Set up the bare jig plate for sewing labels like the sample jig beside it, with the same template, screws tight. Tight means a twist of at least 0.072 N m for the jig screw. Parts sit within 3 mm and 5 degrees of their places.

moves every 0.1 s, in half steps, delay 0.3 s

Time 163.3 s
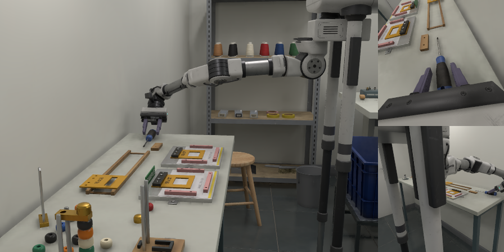C512 R456601678492557419401500510046e527535672

R500504500
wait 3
R501500499500500500460
R501500499500500500460
R500500500500500500460
hold
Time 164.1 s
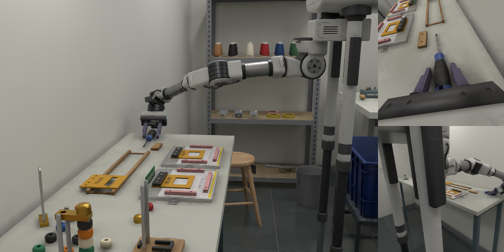C512 R456605678491557419401500510046e527538673

R500500500500500500463
hold
hold
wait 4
R500488500
R500472497500502500500
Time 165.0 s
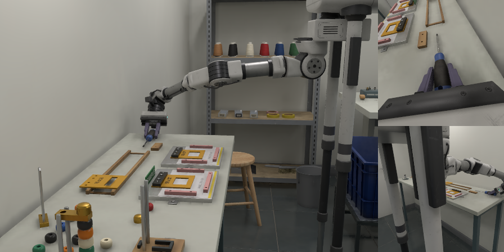C512 R456604678491557419401500510033e527538672

R505446483507510498500
R512426467514522497500
R519422449523540494500
R524430440531556488500
R527440434534564482500
R527446434535566478500
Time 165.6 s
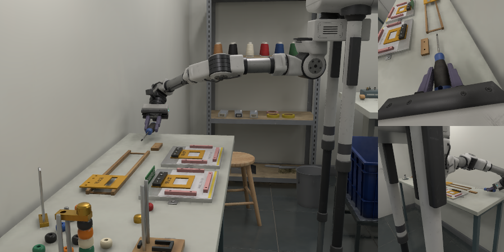C512 R457595675485562423402500519033e528528661

R526452436533568474500
R524454437529568470500
R524458437523568467500
R524460437521568464500
R523462436516568463500
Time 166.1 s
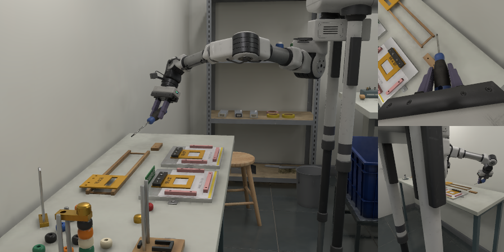C512 R464579658464584460427501568033e549509620

R522464437512568462500
R524468437505568460500
R524468437499570458500
R523468439494570458500
R524470437489568459500
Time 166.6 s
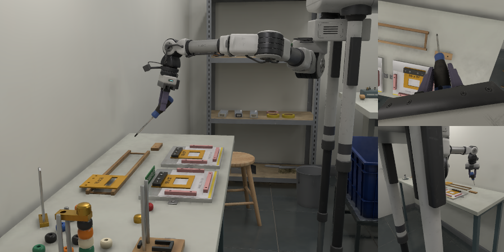C512 R470569642482598495481501598033e563509605

R526472436484568462500
R526472436480568464500
R526472433474570467500
R526474430470568471500
R527482432471560475500
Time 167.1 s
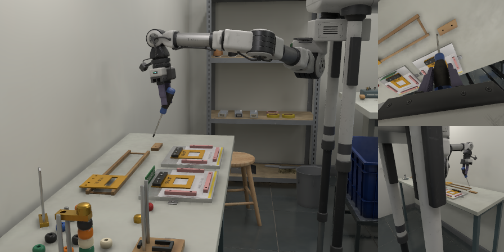C512 R477561625516598491543501590033e557507612

R527490434476548482500
R518504456484528490500
R508516480
R500518497500502500500
R499514499
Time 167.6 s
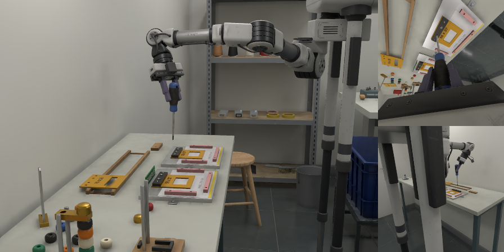C512 R484555607525587457585502553033e558501613

R500506500500500500500
hold
hold
R500500500
hold
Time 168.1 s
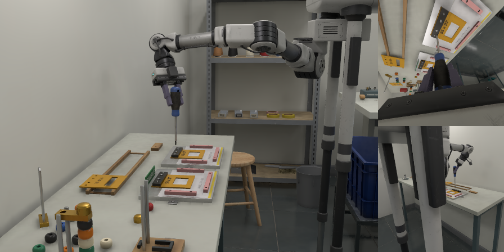C512 R485559605524585453587502549033e559501612

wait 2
R500504500
R499508501
R500514503
R500516503
R500516500
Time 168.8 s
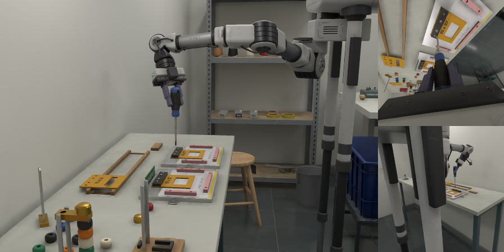C512 R485559605524585453587502549033e559502612

R499512499
R500510497
R503508497
R503508497
R501506496
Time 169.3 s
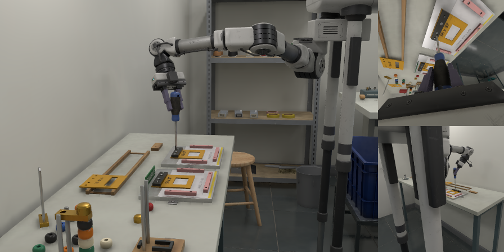C512 R485563605524585453587502549033e559503611

hold
hold
hold
R500502500
R501504499
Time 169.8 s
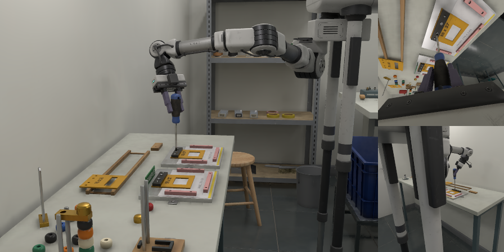C512 R485565604524585454587502549033e559504611

hold
R501504496
R500504497
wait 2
R499506499500516500500
R499506499500532500500
R499506499500540500500
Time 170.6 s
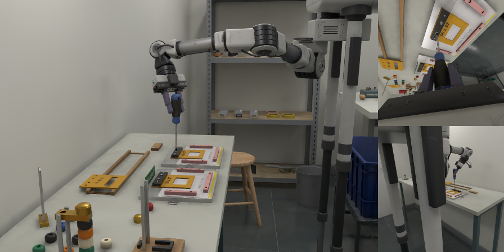C512 R486565604524585453587502549033e559504610

R499506499500540500500
R496506499500540500500
R496506499500542497500
R496506499500542497500
R497506500500540500500
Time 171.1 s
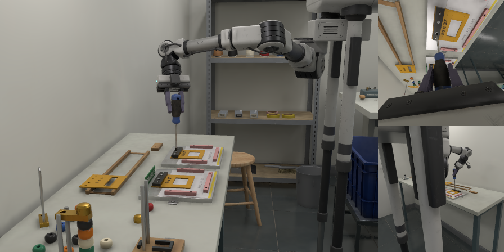C512 R485565604509585448597503522033e565502607

R499506499500540500500e535510475
R497506500501538499500e532532470
R499506499501524499500
R500506500
hold
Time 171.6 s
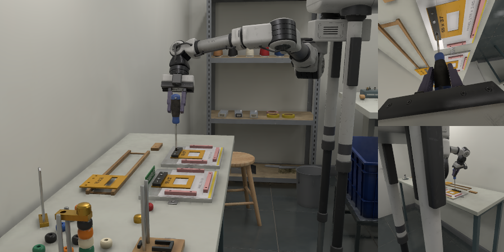C512 R484565604490585448599503485033e573500602

hold
R500506500500516497500
R497506500500532497500
R497506500501540499500
R499506501500540500500
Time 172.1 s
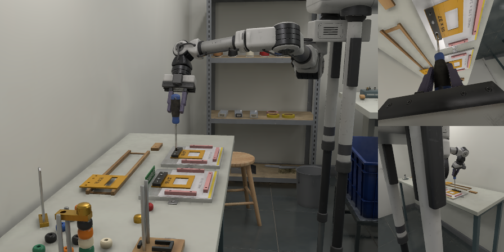C512 R484565604486585449597503478033e576503599

R499506501499540499500
R499506501500540497500e535514481
R497508500500540497500
R499506499500538497500
R500506500499524499500
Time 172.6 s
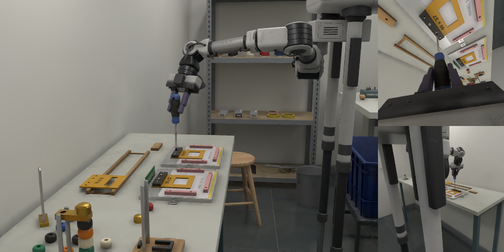C512 R484565604469585457584503445033e584503595

hold
hold
hold
R499506499501516499500
R499506501501532499500
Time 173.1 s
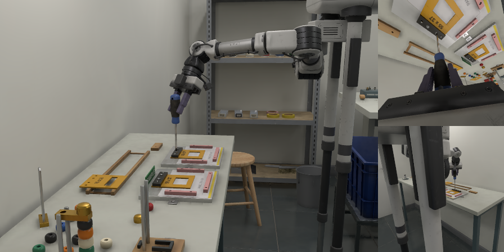C512 R483565604461585464570502429033e591506592

R499506501500540500500
R500506503499540499500
R499506501499540499500
R499506501499540499500
R499506501499540499500
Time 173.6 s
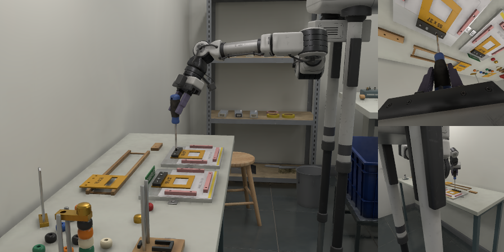C512 R483565605454585474553503415033e595507590

R499506501499538499500
R499506501499526499500
R500506500
hold
hold
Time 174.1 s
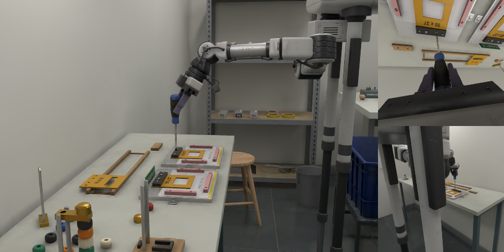C512 R483565605448585490522502403033e601512588

R500506500500516500500
R499506501499532499500
R499506501499540499500
R499506501499538499500
R499506501500526500500
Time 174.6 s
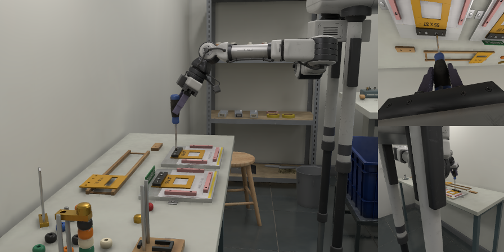C512 R483565605447585495514502401033e602513587

hold
hold
hold
R500506500500496500500
R500504500500492500500
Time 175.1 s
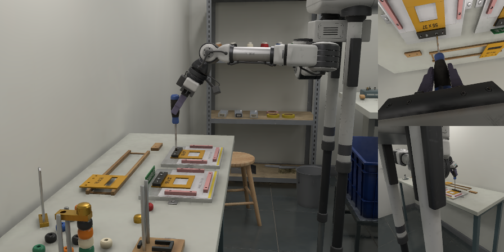C512 R483565606447585506493502400033e603518586

R500494500
R499484501499494499500
R500476503500480500500
R503474506500460500500
R503480508500442500500
R504486510500432500500
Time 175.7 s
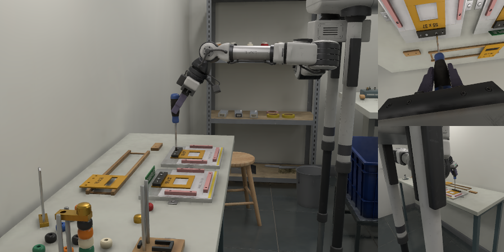C512 R483564606447585503498502400033e603516587

R506490508500426500500
R504492507500426500500e444478521
R503492508500426500500e437504517
R503496508501424501500
R503496508501424501500
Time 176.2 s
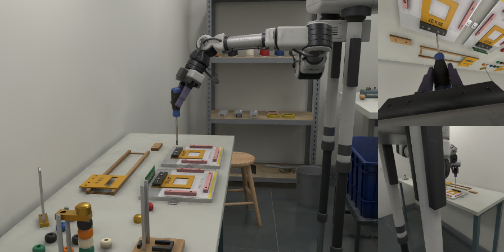C512 R484559607453585476548502412033e597502591

R506494508500424500500
R506496508500424500500
R504496507500426500500
R503498508500426500500
R504498510500426500500
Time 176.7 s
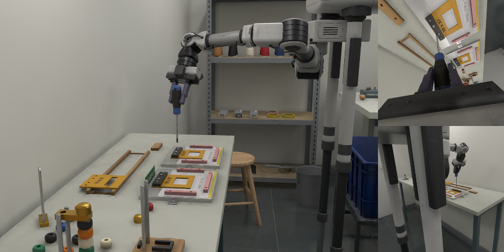C512 R485558610479585452593502463033e579500599

R504498510500426500500
R504500507499432501500
R503508506499456501500
R503516503500480500500
R501516501
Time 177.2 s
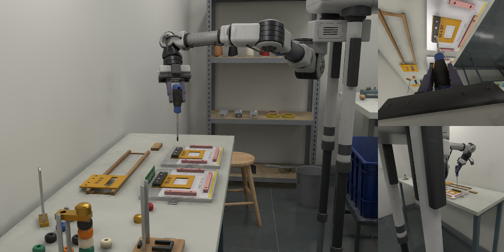C512 R486557612515585449595501530033e563501609

R500510500
R500504500
R500502500
hold
hold
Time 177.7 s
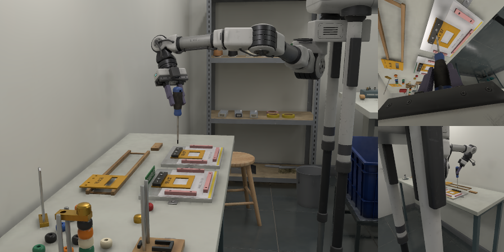C512 R487560613525585453587502549033e558504611

hold
R501504501
R500510503
R497516503
R497518503
R500516500
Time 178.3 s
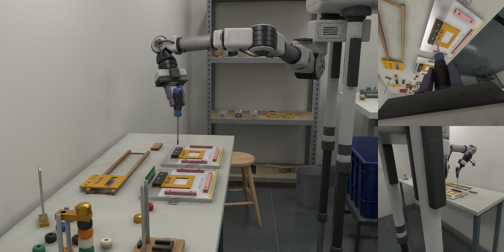C512 R487561613525585453587502549033e559504611

R501512499
R501508496
R501506496
hold
hold
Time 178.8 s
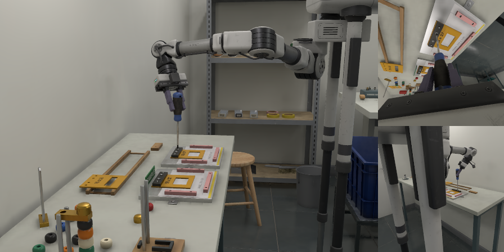C512 R487565613525585453587502549033e558506611

hold
R499506499499516501500
R499506499499532501500
R499506499500540500500
R497506497500540500500
R497506497500540500500
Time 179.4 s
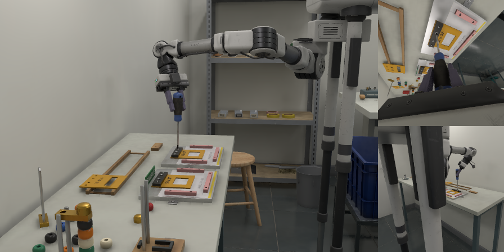C512 R487565613521585451591502542033e559506610

R497506497500540500500
R496506499500540500500
R496506499501540499500
R496506499501542499500
R497506500500538500500
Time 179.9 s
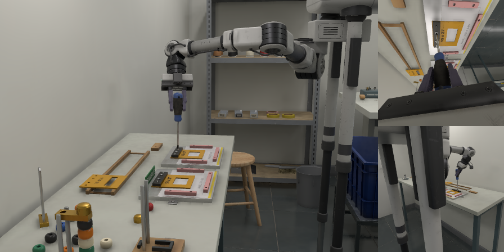C512 R486565613502585447600503507033e566503606

R500506500500524500500
hold
hold
hold
R500506500501516499500
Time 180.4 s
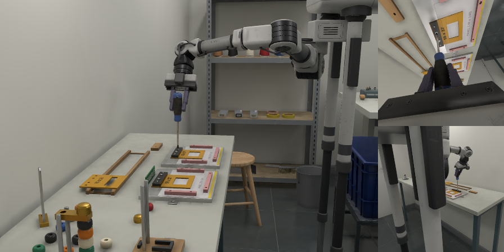C512 R486565612486585449598503479033e574501601

R499506501500532497500
R499506501500540497500
R497506500500540497500
R499506499501540499500
R500506500501540499500
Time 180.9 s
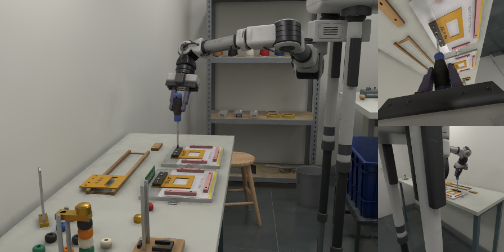C512 R485565613479585451593503465033e576501600

R499504501499540499500
R499504501499538499500
R500504500499524499500
hold
hold
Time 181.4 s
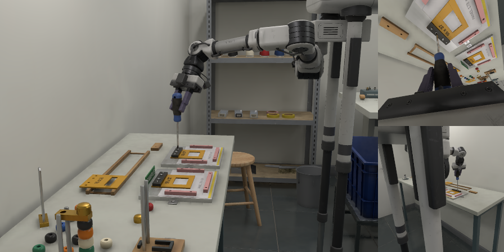C512 R485565613463585462575503434033e586502595

hold
R500506500500516497500
R500506500500532497500
R501506501500540497500
R499506501499540499500
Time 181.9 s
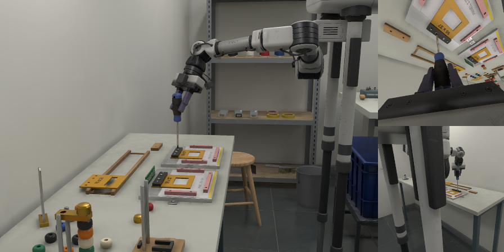C512 R485565613460585465569503428033e589502594

R499506501499540499500
R499506501499542499500
R499506501499542499500
R499506501499538499500
R499506501499526499500
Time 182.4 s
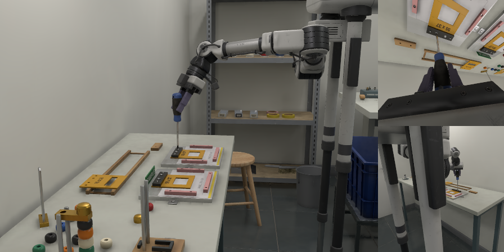C512 R485565614451585480541503409033e596505591

hold
hold
hold
R500506500500496500500
R500502497500492500500
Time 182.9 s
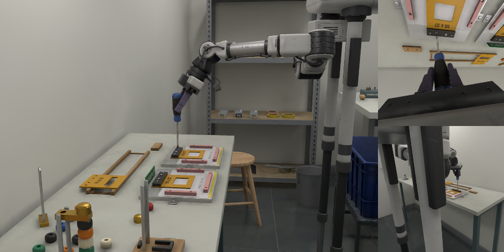C512 R484565614448585491521502402033e600509589

R499492499
R499480501500494497500
R493470516501478493500
R488470530504458487500
R482482538510442481500e412472537
R482494538512430479500e400502537
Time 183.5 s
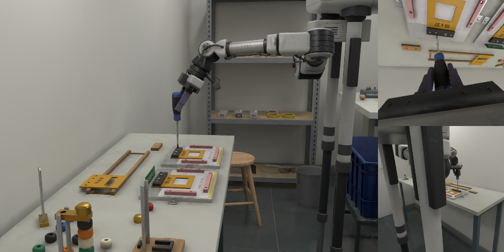C512 R484563614449585489525502403033e600507589

R482504538517424480500e403512540
R484508537519424483500
R484510537522424485500
R485510536524424487500
R485512536525424491500
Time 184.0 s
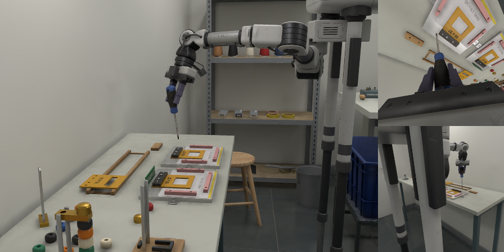C512 R480560623474593476572502430033e578503598

R485514536527424495500
R485514536527424501500
R484514534527426504500
R484516534527426507500
R485516536526424508500
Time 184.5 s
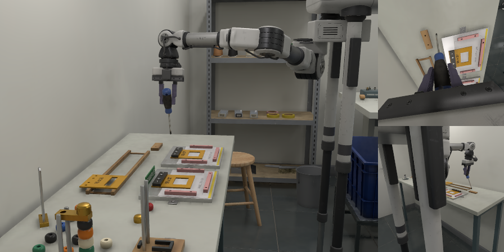C512 R476563633498599488600502494033e563506607

R485516536524424512500
R484516534522424518500
R486518534519424521500
R486520534517424522500
R485520536515424522500
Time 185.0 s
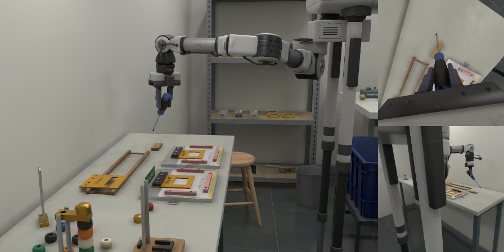C512 R472567642492599509581501559033e562511606

R485520536512424525500
R485522536508424527500
R485522536505424527500e478478523
R485524538499424527500e457484539
R484524537496422527500
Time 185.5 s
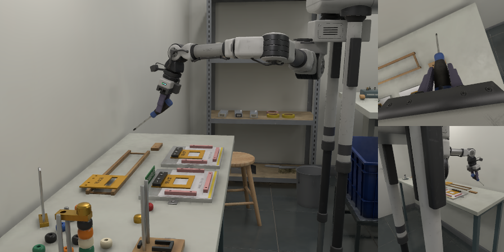C512 R468573651465593507523502597033e567510602

R484526537492422526500
R482526536489422526500
R482528538486422523500
R482532538483422520500
R482536538479424516500e412544646
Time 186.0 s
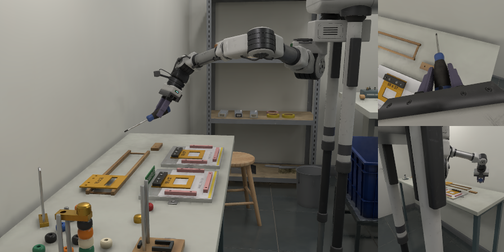C512 R464579661449582473455501589033e555507614

R482540541476426513500
R482546541479432510500
R484554540480442506500
R491554530486462503500
R495550520494482500500
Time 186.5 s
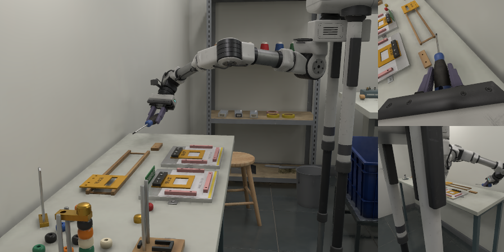C512 R459588671470565431408500540033e532518647

R497540506
R499532501
R500522500
R501516501
hold
